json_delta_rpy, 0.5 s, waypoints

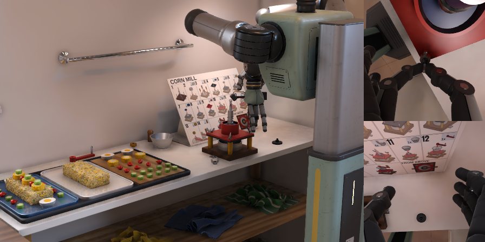R 577 -298 215, 25 0 -97, 0 -100 0, 91, tips 0 -55 145, 23 54 147, 0 54 147, -23 54 147. L 355 -91 115, -7 5 -100, 86 -50 -9, 0, tips 0 9 144, 23 -78 145, 0 -7 146, -23 -79 145. Base. Camera -1203 1620 748, 73 -63 -26, -65 -76 0

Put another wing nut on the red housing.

{"right": {"position": {"x": 0.1, "y": 0.1, "z": 0.0}, "thumb": {"thumb_x": 0.0, "thumb_y": 0.5, "thumb_z": 0.0}, "index": {"index_x": 0.0, "index_y": 0.3, "index_z": 0.0}, "middle": {"middle_x": 0.0, "middle_y": 1.1, "middle_z": -0.1}, "ring": {"ring_x": 0.0, "ring_y": 0.4, "ring_z": 0.0}}, "left": {"position": {"x": 0.1, "y": 0.3, "z": -6.7}, "thumb": {"thumb_x": 0.0, "thumb_y": -9.5, "thumb_z": -4.5}, "index": {"index_x": 0.0, "index_y": -0.4, "index_z": 0.1}, "middle": {"middle_x": 0.0, "middle_y": 16.0, "middle_z": -8.0}, "ring": {"ring_x": 0.0, "ring_y": 0.4, "ring_z": 0.2}}, "base": {"forward": 0.0, "left": 0.1, "turn_left": 0.0}}
